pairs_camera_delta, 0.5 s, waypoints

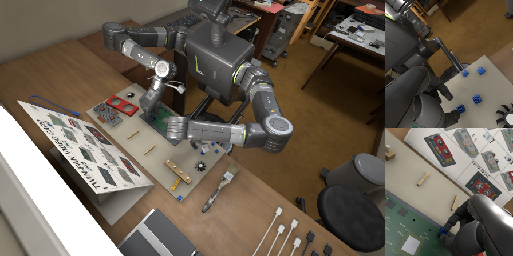R -178 -52 855, -9 58 81, -65 58 -49, 1, tips 15 35 124, 16 58 125, 7 45 62, -10 43 56, -22 42 51. L 20 61 796, -8 58 81, -65 58 -48, 10, tips 15 -29 124, 15 -64 125, 7 -44 74, -9 -40 66, -21 -39 60. Base. Camera 1531, 9 -58 -81

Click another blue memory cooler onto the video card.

R: position x=-4 y=-2 z=+3 rotation rx=-0.3 ry=+2.3 rz=+3.2 grip=-1 thumb thumb_x=+1 thumb_y=+13 thumb_z=-5 index index_x=+2 index_y=-14 index_z=-5 middle middle_x=+0 middle_y=+0 middle_z=+0 ring ring_x=+0 ring_y=-1 ring_z=+0 little little_x=+1 little_y=-2 little_z=+1 | L: position x=+0 y=+0 z=+0 rotation rx=+0.0 ry=+0.0 rz=-0.1 grip=+1 thumb thumb_x=+0 thumb_y=+0 thumb_z=+0 index index_x=+1 index_y=+0 index_z=+0 middle middle_x=+0 middle_y=+0 middle_z=+0 ring ring_x=+0 ring_y=+0 ring_z=-1 little little_x=+0 little_y=+0 little_z=+0 | base forward=+0 left=+0 turn_left=+0.0
